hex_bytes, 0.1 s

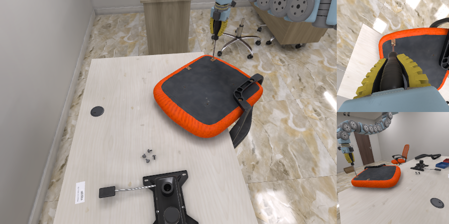R 246 607 1019, 0 100 0, 79 0 -61, 18. Base. Camera 854, -1 78 63, 100 2 0

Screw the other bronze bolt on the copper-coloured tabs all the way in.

800800800800800800F5C800800800
